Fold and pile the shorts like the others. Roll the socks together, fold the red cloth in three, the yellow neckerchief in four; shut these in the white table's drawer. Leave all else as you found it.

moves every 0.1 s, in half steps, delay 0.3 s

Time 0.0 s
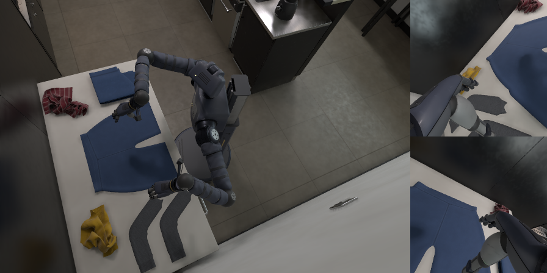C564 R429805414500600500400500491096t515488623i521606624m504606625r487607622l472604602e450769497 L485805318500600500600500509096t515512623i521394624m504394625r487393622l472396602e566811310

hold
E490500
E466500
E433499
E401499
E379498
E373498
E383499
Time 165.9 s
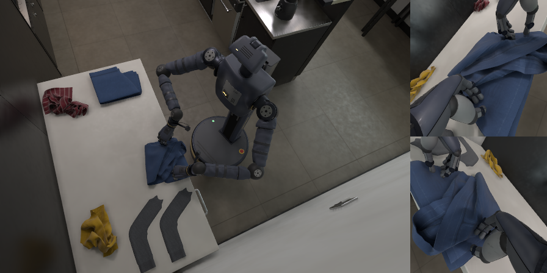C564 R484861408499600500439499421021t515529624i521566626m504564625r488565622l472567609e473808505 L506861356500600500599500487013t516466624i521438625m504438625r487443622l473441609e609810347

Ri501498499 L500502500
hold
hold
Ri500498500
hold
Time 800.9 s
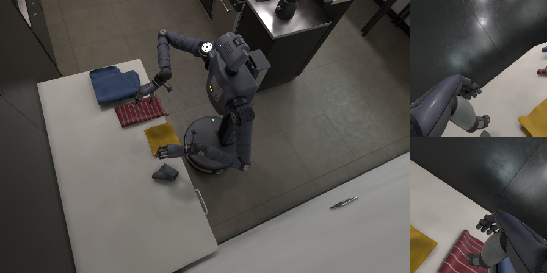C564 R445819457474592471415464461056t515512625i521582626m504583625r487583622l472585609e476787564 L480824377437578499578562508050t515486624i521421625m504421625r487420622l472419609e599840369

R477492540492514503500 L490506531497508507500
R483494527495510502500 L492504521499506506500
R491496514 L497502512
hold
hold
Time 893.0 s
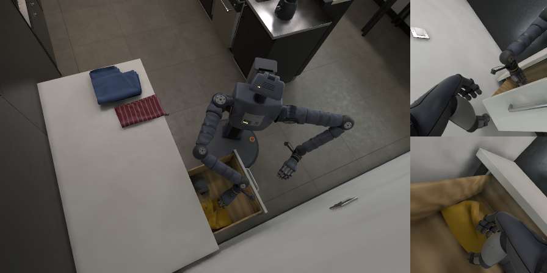C564 R582890318500600500425500434051t515514625i521580625m503580626r487581622l472582609e533823377 L664860358445561443535578551045t515483624i521423625m504423625r487423622l473421609e753798424

R504526505500512500500m500501500l500501500
R499532503
R496536500
R493538498
R495532498
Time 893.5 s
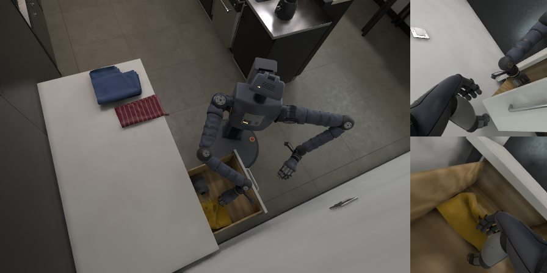C564 R584897320500600500415500448054t515513625i521581625m504582626r487582622l472584609e540829376 L664860358445561443535578551045t515483624i521423625m504423625r487423622l473421609e753798424

R495524498500500500500e504506500
R495514498
R495504498
Rt500499500
hold
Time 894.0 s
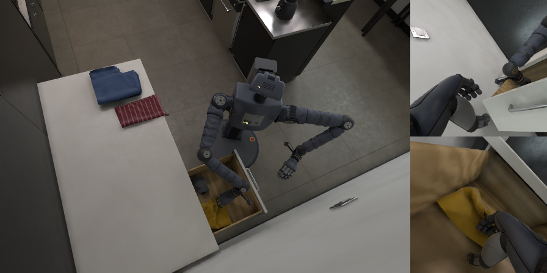C564 R582905320500600500415500448054t515513625i521581625m504582626r487582622l472584609e541833377 L664860358445561443535579551045t515483624i521423625m504423625r487423622l473421609e753798424

hold
R492498497
R487500494
R481500490
R477500492
R477500490
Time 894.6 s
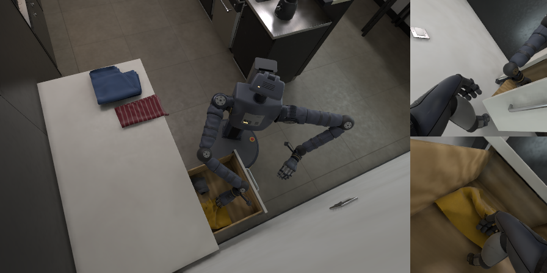C564 R581905319500600500415500448055t515512625i521581625m504582626r487582622l472584609e540833377 L664860358445561443535579551045t515483624i521423625m504423625r487423622l473421609e753798424

R477500490499500503500
R477500490
R477500492
R477500490
R479502489
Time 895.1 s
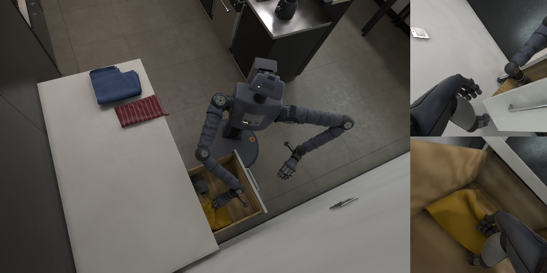C564 R575905316499600500415499448055t515512625i521581625m504582626r487582622l472584609e538832378 L664860358445561443535578551045t515483624i521423625m504423625r487423622l473421609e753798424

R479502489498500501500
R477502490
R477500490
R477500490499500503500
R479500489e496492500
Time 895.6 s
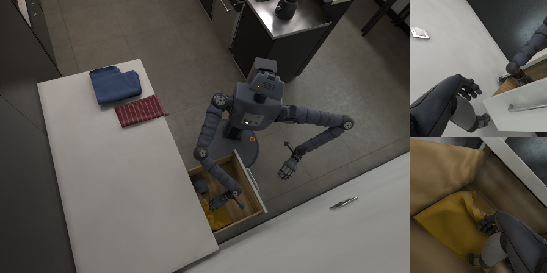C564 R569905314498600499415498448055t515512625i521581625m504582626r487582622l472584609e535832379 L664860358445561443535578551045t515483624i521423625m504423625r487423622l473421609e753798424

R479500491
R477500490
R477500490498500501500t500501500i500499500m500499500r500497500l500497500
R477502490499500503500r500499500l500499500
R479502489499500503500r500497500l500497500
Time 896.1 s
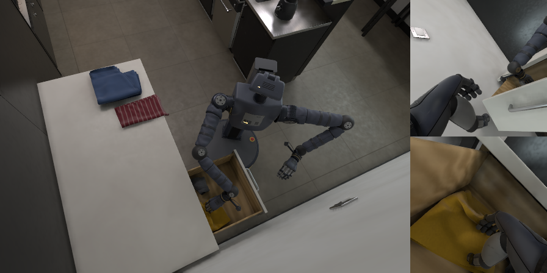C564 R563906311497600499415497448055t515512625i521581625m504582626r487582622l472584609e533831379 L664860358445561443535578551045t515483624i521423625m504423625r487423622l473421609e753798424

R479500489r500501500l500501500
R479500489498500501500r500499500l500499500
R479500489499500503500r500501500l500501500
R479502489499500503500r500499500l500499500
R479502489t500501500r500501500l500501500
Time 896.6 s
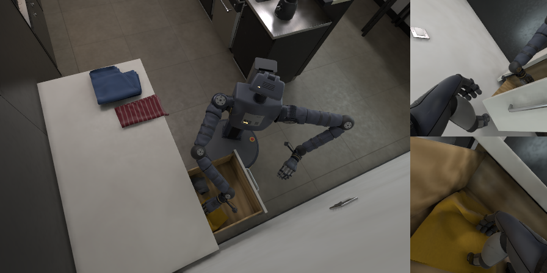C564 R557906308495600498415495448054t515512625i521581625m504581626r487580622l472582609e531831380 L664860358445561443535579551045t515483624i521423625m504423625r487423622l473421609e753798424

R479502489499500503500r500499500l500499500
R476502488t501505500i500497500m500498500r500495500l500495500
R479502489499500503500t500501500i500499500m500499500r500498500l500498500
R479500489497500503500r500502500l500502500
R479500489
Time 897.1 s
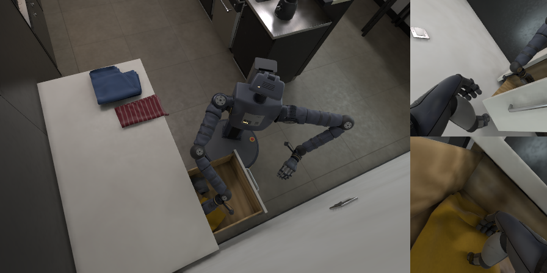C564 R551906305493600497415493448053t515513625i521580625m504581626r487580622l472582609e530831380 L664860358445561443535579551045t515483624i521423625m504423625r487423622l473421609e753798424

R481502490
R484502491498500501500
R489502494
R492502497l500499500e501494497
R495502498
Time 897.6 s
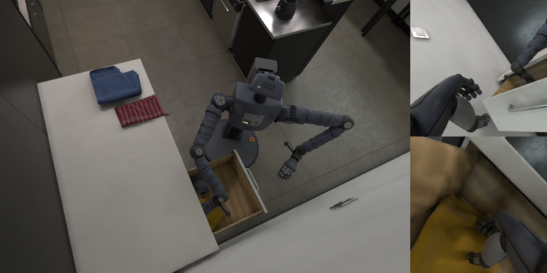C564 R546907302492600496415491448051t515514625i521579625m504580626r487580622l472582609e530832380 L664860358445561443535579551045t515483624i521423625m504423625r487423622l473421609e753798424

L500500500
Rt500501500
Rt501502500
Rm500499500r500497500l500498500
R500500500498500505500t501508499i500496499m500498499r500493500l500494500
R500500500497500508500t501515498i500492499m500496499
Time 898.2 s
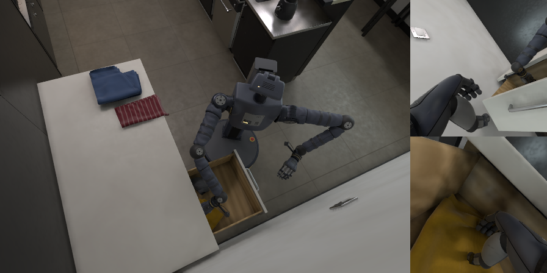C564 R545907301492600495415490448051t515513625i521579625m504580626r487580622l472581609e530831380 L664860359445561443535579551045t515483624i521423625m504423625r487423622l473421609e753798424

R504500499495502508500t502526494i500486498m500493498l500496500
R504498500495502508500t503533490i499482497m500489498r500496500l500496500
R505494502494500511500i499485496m500489498r500495500l500495500
R507490502492500512500t500509498i500492499r500493500l500493500
R507488502493500509500t497474508i501512503m500503502r500501500l500501500
R505486502497498508500t497476508i501510503m500503502r500501500l500501500
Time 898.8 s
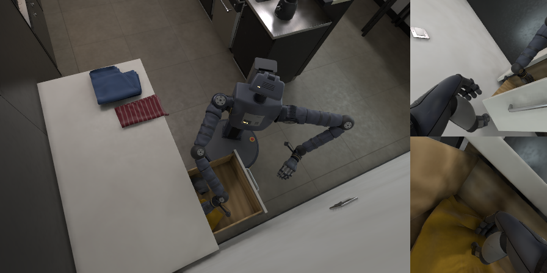C564 R545907301486599492415484449014t517539619i521565623m504572624r487573622l472575609e531831380 L664860358445561443535578551045t515483624i521423625m504423625r487423622l473421609e753798424

R506484504m500503502
R511482506499498503500i500500501m500499501r500498500l500498500
R520478514499494498500t500499501
R531474520503490497500t500501500i500498500m500498500r500498500
R537468522504486494500t501506499
